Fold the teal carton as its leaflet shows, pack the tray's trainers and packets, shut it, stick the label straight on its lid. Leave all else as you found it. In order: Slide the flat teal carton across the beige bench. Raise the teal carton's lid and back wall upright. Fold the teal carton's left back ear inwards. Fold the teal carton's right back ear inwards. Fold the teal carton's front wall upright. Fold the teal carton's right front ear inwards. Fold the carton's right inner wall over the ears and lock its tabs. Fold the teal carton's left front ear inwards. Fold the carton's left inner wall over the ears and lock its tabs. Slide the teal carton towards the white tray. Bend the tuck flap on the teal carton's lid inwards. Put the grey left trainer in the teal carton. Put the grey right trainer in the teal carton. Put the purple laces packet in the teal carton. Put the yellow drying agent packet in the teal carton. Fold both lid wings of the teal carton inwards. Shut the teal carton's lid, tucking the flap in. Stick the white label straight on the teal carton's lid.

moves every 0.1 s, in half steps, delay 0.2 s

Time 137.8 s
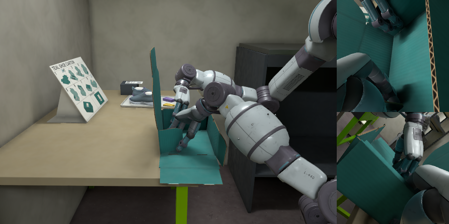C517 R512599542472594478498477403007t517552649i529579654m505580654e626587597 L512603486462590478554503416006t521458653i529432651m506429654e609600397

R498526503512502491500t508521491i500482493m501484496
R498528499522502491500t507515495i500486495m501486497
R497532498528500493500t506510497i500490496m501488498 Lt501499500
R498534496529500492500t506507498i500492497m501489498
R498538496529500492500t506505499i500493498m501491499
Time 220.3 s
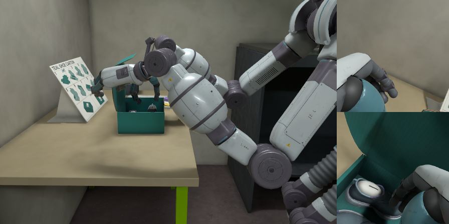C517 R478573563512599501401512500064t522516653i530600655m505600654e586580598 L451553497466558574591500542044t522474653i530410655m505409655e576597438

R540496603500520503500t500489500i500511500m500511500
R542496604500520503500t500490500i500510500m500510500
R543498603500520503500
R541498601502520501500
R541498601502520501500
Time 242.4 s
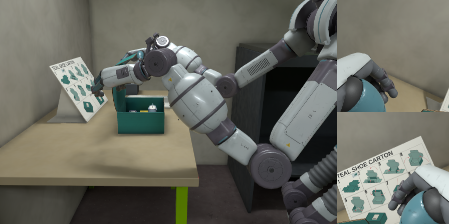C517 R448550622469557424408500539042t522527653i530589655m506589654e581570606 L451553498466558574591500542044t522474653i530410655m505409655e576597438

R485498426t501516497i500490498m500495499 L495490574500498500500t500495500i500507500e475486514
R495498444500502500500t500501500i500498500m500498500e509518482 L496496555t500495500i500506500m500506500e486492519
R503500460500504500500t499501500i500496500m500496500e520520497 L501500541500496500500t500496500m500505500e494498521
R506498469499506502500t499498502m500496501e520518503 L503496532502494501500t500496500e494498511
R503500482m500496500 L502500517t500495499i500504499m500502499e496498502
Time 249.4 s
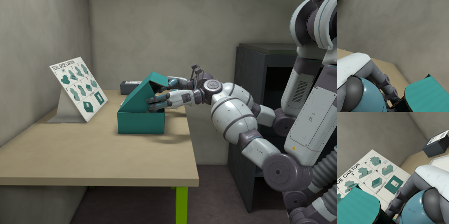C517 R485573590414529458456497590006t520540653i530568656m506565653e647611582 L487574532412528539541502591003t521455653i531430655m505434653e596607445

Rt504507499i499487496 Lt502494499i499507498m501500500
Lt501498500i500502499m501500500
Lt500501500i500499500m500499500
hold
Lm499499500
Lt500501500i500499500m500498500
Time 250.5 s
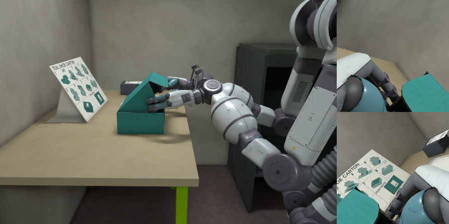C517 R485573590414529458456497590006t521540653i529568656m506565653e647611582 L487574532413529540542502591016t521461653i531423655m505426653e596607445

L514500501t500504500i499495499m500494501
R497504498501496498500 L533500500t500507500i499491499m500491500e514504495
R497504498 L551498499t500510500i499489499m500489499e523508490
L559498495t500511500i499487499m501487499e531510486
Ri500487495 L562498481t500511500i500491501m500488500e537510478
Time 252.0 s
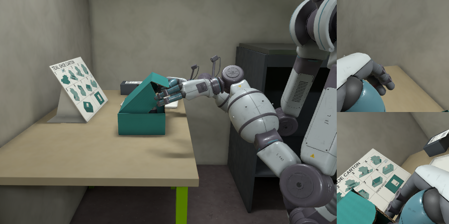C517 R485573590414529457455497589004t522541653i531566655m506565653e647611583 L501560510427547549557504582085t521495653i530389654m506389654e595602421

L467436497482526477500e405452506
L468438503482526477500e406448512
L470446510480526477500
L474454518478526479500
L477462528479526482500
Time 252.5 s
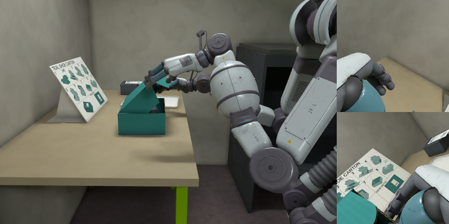C517 R485573590414529457455497589004t522541653i530565655m506565653e647611583 L493545511451569554575502566085t521495653i530389654m506389654e571590423

L479468537478524483500
L481474546476524485500
L483482555472526487500
L486490562474526488500e440444540
L489494567473526490500
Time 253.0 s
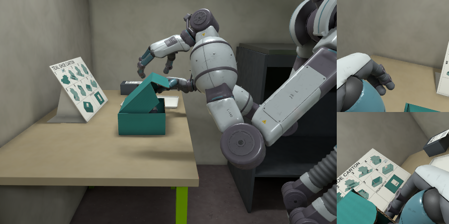C517 R485573590414529457455497589004t522541653i530565655m506565653e647611582 L489539521474585545588502547085t521495653i530389654m506389654e552576433

L490496570473526490500
L490496573473526490500e450444550
L490496573473526490500e447428537
L490496570473526490500e447420530
L490496570476526489500e452420537
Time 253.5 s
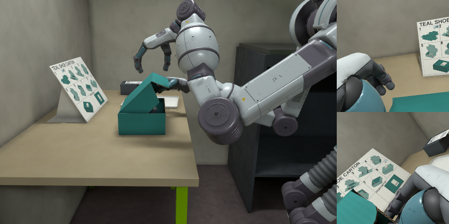C517 R485573590414529457455497589004t522541653i530565655m506565653e647611582 L487538538492596526597502524085t521495653i530389654m506389654e538560444

L491498571476524489500e459428547
L491500571476524489500e462426547
L494508568480520493500e468430536
Rt501505499i499492497 L495518556486516495500e476440522
Rt500502500i500497499 L499532547494508498500e483452510
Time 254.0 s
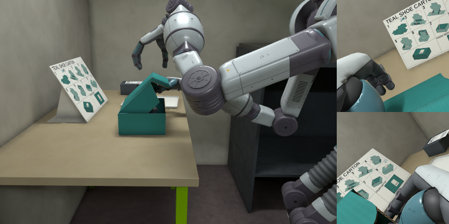C517 R485574590414529457455497589004t522541653i530565655m506565653e647611582 L485539555504600503600496504085t521495653i530389654m506389654e527540455

Rt500499500i500501500 L500542543498504499500e486458499
Rm500501500 L503548540e491470498
R503500500t500499500i500501500m500502500 L502546537e493480502
R516500499t500499500 L503530522e496490502
R533498500t500497499i500503499m500504500 L501512508e498498499
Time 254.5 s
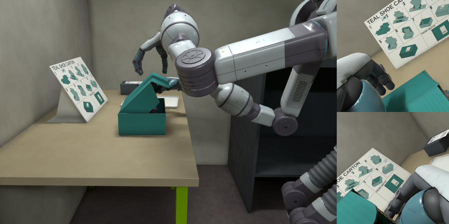C517 R485573589415529457454497589007t522539653i531567656m506566653e647611583 L485549566506600499600494499085t521495653i530389654m506389654e523530457

R547494501500500500500t500494500i500510500m500509501 Le501500496
R558496503t500491500i500517498m500514501
R562498511t500489501i499517499m500515501
R560498527t500488501i499513500m500514501
R544494558t500488501i499510501m500512501
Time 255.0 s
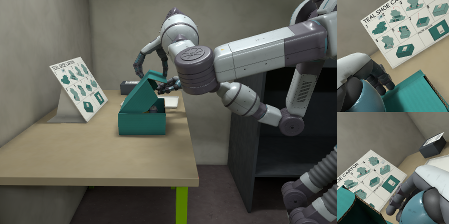C517 R497573591415530457454497589031t522530653i530583654m506580654e659611584 L486550567506600500600494500085t521495653i530389654m506389654e523529457

R522488587t500488500i500509501m500512501e529472584
R497486590501498498500t500489500i500510500m500511500e503466595
R472490577502498494500t500489500i500511500m500511500e477468588
R437494547504496491500t500493500
R408496523508494486500t500497500
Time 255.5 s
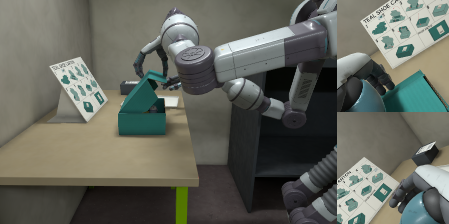C517 R502571607415531457454497589063t522514654i530597655m506597655e665606599 L486550567506600500600494500085t521495653i530389654m506389654e523529457

R393498509509494484500t500501500m500502500
R390498507509494484500e384466538
R390498507509494484500t500503500e383460535
R388496508509494484500e384456528
R391498505508494483500e386454519
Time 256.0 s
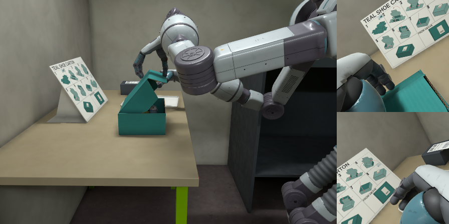C517 R475571613423545454448497585072t522511654i530603655m506603655e636596615 L485550567506600500600494500085t521495653i530389654m506389654e523529457

R393498502509492484500e391450515
R403502492508488486500e404448515
R415504483508484489500
R428508473508478489500
R438510463510474490500
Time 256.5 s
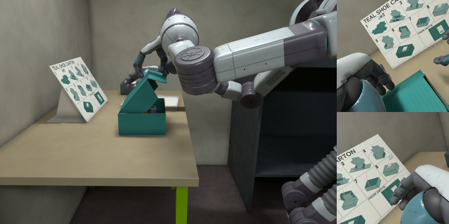C517 R449571612434557451439499579071t522512654i530603655m506603655e610583620 L485550567506600500600494500085t521495653i530389654m506389654e523529457

R445510456509470492500
R452512451509468492500
R455514446509466492500
R458516443508464493500
R457516440508464493500
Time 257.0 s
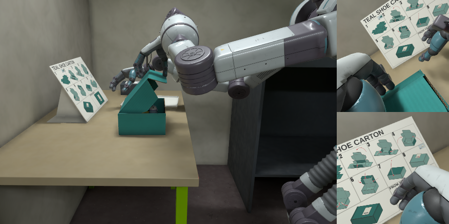C517 R437574602451565442422498563071t522512654i530603655m506603655e597574622 L485550567506600500600494500085t521495653i530389654m506389654e523529457

R462514444508466493500
R476508462505478496500
hold
R500502497
R500500500500500500500
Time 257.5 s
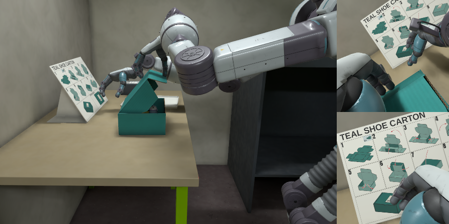C517 R430577590471571436409500541071t522512654i530603655m506603655e583563618 L485550567506600500600494500085t521495653i530389654m506389654e523529457

hold
hold
hold
L500502500
R500502500
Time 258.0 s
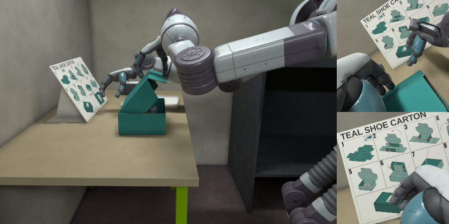C517 R430577590471571436409500541071t522512654i530603655m506603655e583563618 L485550567506600500600494500085t521495653i530389654m506389654e523529457

R498502499
hold
hold
hold
R502510484500498500500 L495500496500498500500
R503520470 L489500494
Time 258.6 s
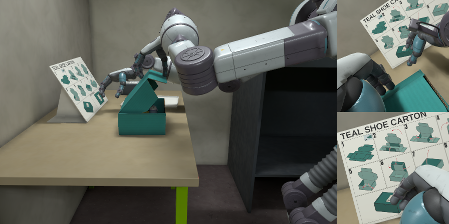C517 R429578590471571436409500541071t522512654i530603655m506603655e583563618 L485550567506600500600494500085t521495653i530389654m506389654e523529457

R505528461500496500500 L486502492500496500500
R503526462500496500500 L484502491
R507526468 L487502490500496500500t500499500
R510522473500498500500 L487502490
R515514484500498500500 L492508494
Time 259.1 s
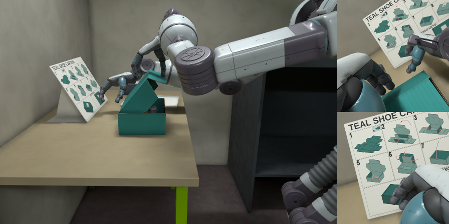C517 R431583581473571435408500538071t522512654i530603655m506603655e584567614 L482551565506600500600494502086t521496653i530389654m506389654e523529457

R517506490 L497516498
R512504497 L501522498500498503500
R506504499 L501524498
Rt499499499 L501526498500500503500t500499500
Rt499498499 L500526500499500504500
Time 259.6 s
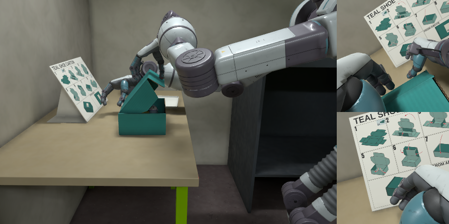C517 R434585579473571435407500538069t522514654i530603655m506603655e586569615 L482554564505600500600495504086t521495653i530389654m506389654e524532455

Rt498497499 L499528502500500507500
L499530502500500507500e502508491
L498534499500500507500
Rt497496500 L496534499t500499501
Rt497495500 L497536500501500506500
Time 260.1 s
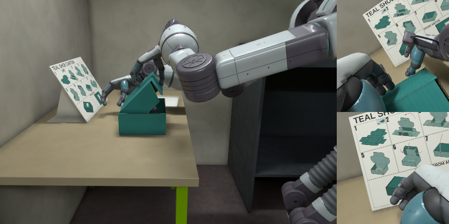C517 R434585579474571435407500538068t523515653i530603655m506603655e586570615 L481561564500600500600500504086t521496653i530389654m506389654e525535454

L499536502500500507500
L507536500499500514500t500497500
Rt497495500 L512532501500500520500t500496500
L517532500498500519500
L517528500499500514500t500496500
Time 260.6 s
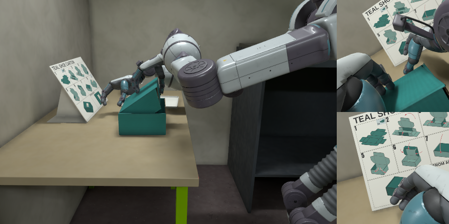C517 R434585579473571435407500538070t522513653i530603655m506603655e586570615 L482570564491600500600509504087t521497653i530389654m506389654e526539452

Rt497496499 L516524502499500512500t500496500
L514520501500500507500m500501501e503506492
L510514500500500503500
hold
Li500502501m500505501
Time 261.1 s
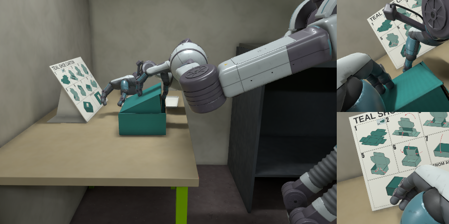C517 R434585579473571435407500538071t521512653i530603655m506603655e586569614 L485574564481598499598519504089t521496653i530387654m506385654e527542451

Rt498496500
R499500504 Lt501496501i500503501m500506501
R497488528t499497500 L503512502i500502500m500502500
R493472555 L505516504t501494500i500503500m500502500
R490462573t500500499 L509516504502500491500t500497500i500501500m500501500
R489464572t501502500i500499500m500498500e491466528 L509512504501502488500t500502500i500499500m500500501
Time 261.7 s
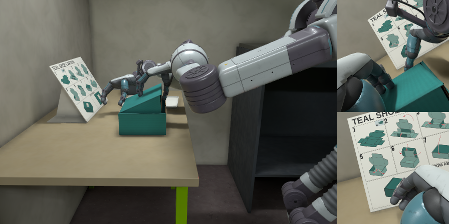C517 R433583584473571435407500538074t520510653i530603655m506603655e586567616 L486575564481598499598519504089t521495654i530387655m506385654e528542451

R501468566498500506500t501506501i500496500m500495500e507478530 L508510506501502486500t500505500i500498500m501500500
R519474557496498512500t501509501i500492500m500491500 L510508507502502484500m501502500
R546482545493496522500t501511500i500490500m500489500 L510508507502502481500t500505500i500497500m501499500
R568490536490492530500t500510500i500489500m500494500 L511512506502502481500t500505500i501495500m501498501
R580496530487490533500t500509500i500494500m500495500 L506514505500502480500i501495500
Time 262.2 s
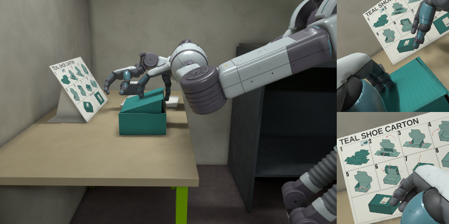C517 R436575599469567433407493536057t521519654i530596655m506595655e590565624 L488576565490599500599510503098t521501653i529383654m505381654e528543452

R583494530488490536500t500503500i500496500m500496500 L505518504501502478500i500498500
R581496529488490536500t500503500 L503518502501502478500
R580496527485490536500t500502499i500497499 L503520502501500478500i500501500m501503500
R580494527485490536500t501508499i500494499m500497499 L503512502501500486500
R580496530488490536500t500501500i501500500m500500499 Lm501504500
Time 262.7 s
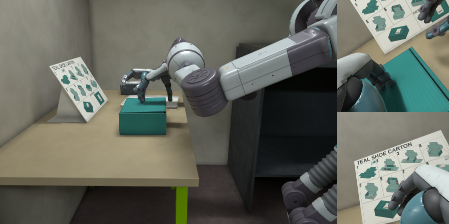C517 R456572607456548424411467530041t521527653i530588655m506588655e614580627 L490579565506600500600494503106t521504653i530379654m506377654e529545453

R577496533489490534500i500502500 Lm501504501
R570498540493494532500m500501500 Lm500504501
R551502561502502527500 Lm500504501
R533506583514512521500
R521508598522518517500
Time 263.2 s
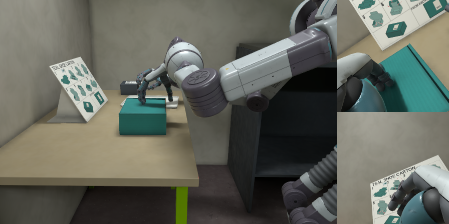C517 R474570618448530420422444529040t521528653i530588654m506588654e626592618 L490580565508600500600492503105t521505653i530380654m506379654e529545454

R514510604525522514500 Lm500504500
R512508607525522514500e505494514
R512510607528524513500
R512510607528524513500 Lm499503500
R512508604526524512500 Lm499502501
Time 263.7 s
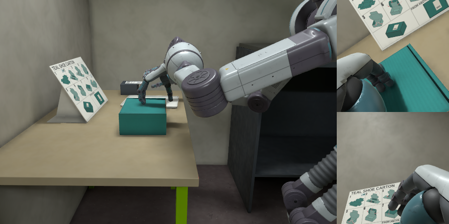C517 R477572646430537439437428528040t521528653i530588654m506588654e627591620 L490580565508600500600492503104t521505653i530380654m506381654e529546454

R512508604526524512500
R512510604528526513500
R512512604528526513500 Lm500501500
R510512606528524513500e475486506
R509510604528524513500e470480513 Lm499500500
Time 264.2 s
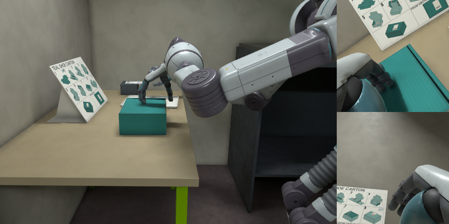C517 R480575674415539465453415522040t521528653i530588654m506588654e623590619 L490580565508600500600492503104t521505653i530380654m506381655e529545454

R509512604526524512500
R508512602526524509500
R505514594525522506500 Lm500499501
R492522567522518494500
R478530539516512482500
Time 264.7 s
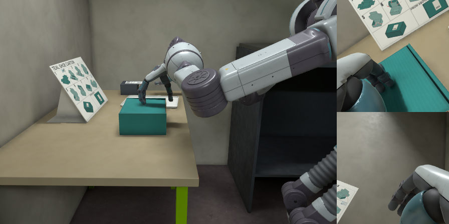C517 R481578702406534492466407509040t521528653i530588654m506588654e613583623 L490580565508600500600492503104t521505653i530380654m505381654e529546454

R468536519513506470500
R465534506510504467500 Lm500498500
R478522503507502478500
R491512498
Lm500498500
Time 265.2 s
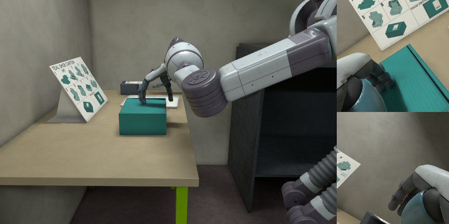C517 R475586708414552502448414501040t521528653i530588654m506588654e611577629 L490580565508600500600492503104t521505653i530380654m506381655e529546454

hold
Lm500497500
L501504496 B501499500
L504504491e500498487 B504496500
L508504486 B506494500
L510504483m499498500 B508492500
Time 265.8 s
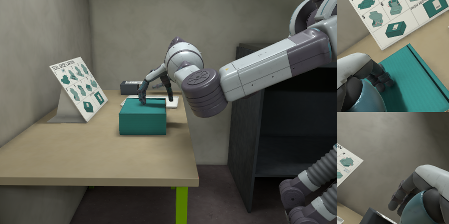C517 R475586708415552502448415501040t521528653i530588654m506588654e611577630 L491580565508600500600492503104t521505653i530380654m506379654e529545453

L513504480 B509491500
L512504477m500499500 B510490500
L512504477 B510490500
L511504478 B509491500
L509504484 B507493500
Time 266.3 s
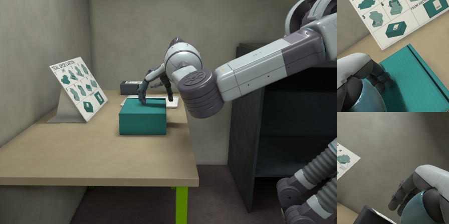C517 R471586714415552502448415501040t521528653i530588654m506588654e607576635 L490580565508600500600492503104t521505653i530380654m505380654e526547453

L506504489 B504495500
hold
hold
Lm501497501
hold
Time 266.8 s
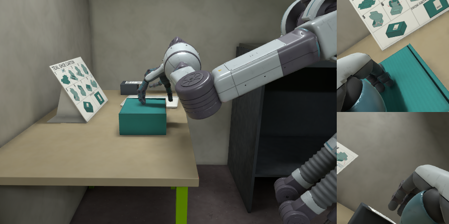C517 R469586716415552502448415501040t521528653i530588654m506588654e606576638 L490580565508600500600492503104t521505653i530380654m505380654e525547454

hold
hold
R480502503t500504500i500498501m500498501 L500482500500500500500t500497500i500504500m500502500
R463502502t500506500i500494501m500494501 L500466500t500494500i500508500m500506500
R456500502i500495500m500495500 L499458502t500491500i500510500m500510500
R464504501500500497500t500505500i500493500m500494500 L499468502t500490500i500510500m500511500
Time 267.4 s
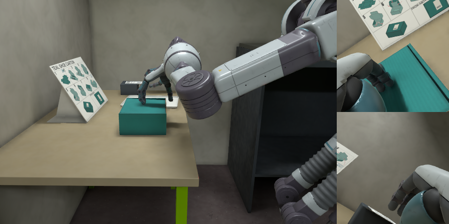C517 R467586717415552502448415501037t521530653i530587655m506587655e602574638 L490578565507600500600493503101t521503653i530382654m506380655e524546454

R470502500t500504500i500494500m500495500 L502474501t500489500i500510500m500511500
R476500502t500501500i500499500m500499500 L503478500t500489500i500511500m500511500
R484498501t500507498i500494498m500497499 L500486500t500490500i500511500m500511500
Rt500501500i500499500m500499500 Lt500491500i500511500m500511500
Rt500503499i500497499m500499499 Lt500491500i500511500m500511500
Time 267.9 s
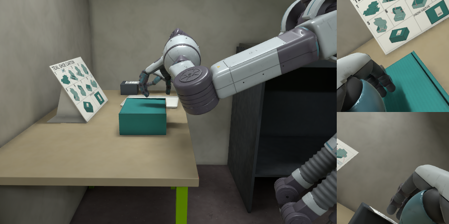C517 R459587717415553502447415501024t522536653i530580655m506580655e595567639 L490570565508600500600492503068t521487653i530399654m506398655e523543455

Rt501507498i500495498m500497499 Lt500491500i500511500m500511500
Rt500499500i500501500m499500500 Lt500491500i500505500m500507500
Rm500500501 Lt500490500i500504500m500505500
Rm500501501 Lt500498499m500502499
Lt501487497i500512498m500507498
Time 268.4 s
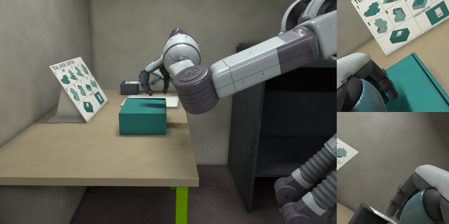C517 R458586717415553502447415501015t522541652i530576654m506578654e595567639 L490570565508600500600492503039t521473654i530413654m506413655e523543455

R502500501 Lt500499500i500502500m500502500
Lt500496500i500502500m500501500
Lt501487497i500507498m500504499
Lt500502500i500499500m500499500
Rt500502501i500497500m500496500 Lt499505501i500496501m500499501
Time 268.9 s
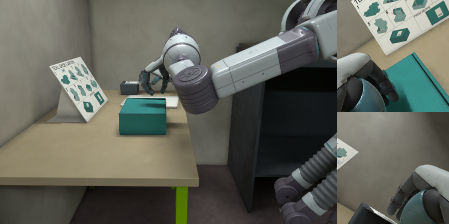C517 R459586717415553502447415501020t522538653i530578654m506578655e595567639 L490570565508600500600492503027t522466653i530419654m506417654e523543455

Rt500504501i500496500m500495500
Rt500504500i500495500m500495500 Lt500503501
Rt500506500i500495500m500495500
Rt500505500i500495500m500495500
Rt500505500i500495500m500495500
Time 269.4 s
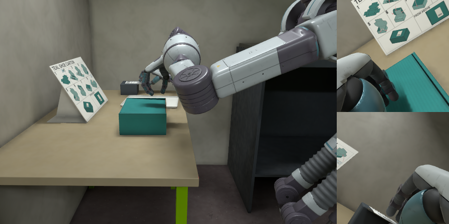C517 R459586717415553502447415501012t522541653i530573655m506573655e595567639 L490570565508600500600492503030t521467653i530417655m506417655e523543455

Rt500505500i500495500m500494500
Rt500505500i500495500
Rt500503499i500499499m500499499
Rt500507497i500498498m500498498
hold
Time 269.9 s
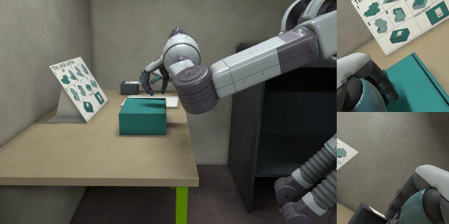C517 R459586717415553502447415501001t522546654i530567655m506568656e595567639 L490570565508600500600492503030t521467653i530417655m506417655e523543455

Rt500507498i500495499m500495498
hold
hold
hold
R500500500 L494500488500514500500e496490472
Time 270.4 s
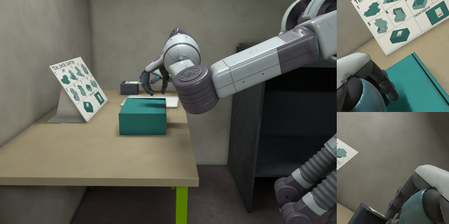C517 R459586717415553502447415501000t521547653i530567655m505568655e595567639 L490570565508600500600492503030t521467653i530417655m506417655e523543455

R500498500 L486498475500530500500
R500494500 L483496467500536500500
R498490499 L484498468500536500500
R500486500 L484498468500536500500
R500480500 L484498468502536501500
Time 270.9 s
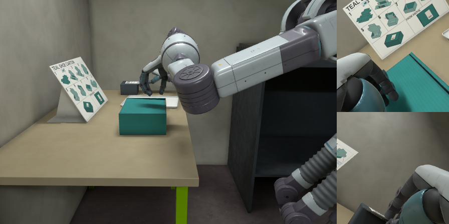C517 R459585717415553502447415501000t521548653i530567655m505567655e595568639 L488570560507600498598492484030t521467653i530417655m506417655e523541444

R500472500 L484498468502536501500e507486440
R503466500500502503500 L486500469501536498500e508484443
R504460501500502510500 L486498469501536498500
R502458501501500516500 L484498468500536500500
R500452500499500522500 L484500468500536500500
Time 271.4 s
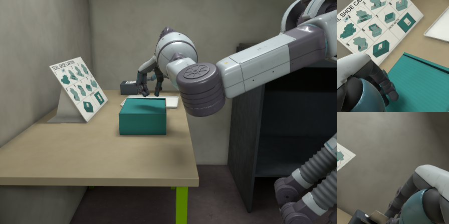C517 R459579717415552502448415501000t521549653i530566655m505566654e596569639 L484569552506600496588492453030t521467653i530417655m506417655e525537430

R498448499499500524500 L483498470502536501500
R501448498501500526500 L484500468503536500500
R502444497501500526500 L486498469501536498500
R504456478500500520500 L486498469500536500500
R504468455499500512500 L483498470500536500500
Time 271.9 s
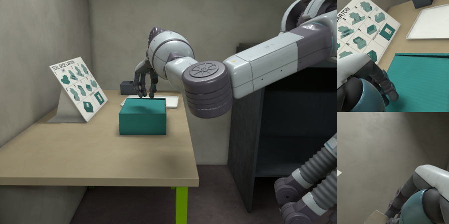C517 R459565717406534502466406501000t521549653i530566655m505566654e592569636 L480569544504600495568493427030t521467653i530417655m506417655e528535419

R508484426500500500500e538566456 L484498468500536500500e505484474
R512490401500498493500e561576453 L484498468500536500500
R516498389500498490500e571574456 L486498469500536500500
R516498386500498490500 L486498472500534500500
R514500388501498488500t501504499 L490498483500522500500
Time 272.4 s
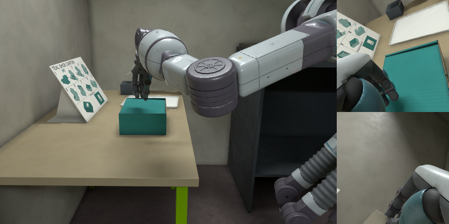C517 R461559700405532502468405502000t521549653i530566655m505566654e603585625 L476569536502600493540493409030t521467653i530417655m506417655e529532413

R513500390501498488500
R513500390501498488500 L500500500
R515498391500498490500
R515498391498498489500
R514498388500496487500
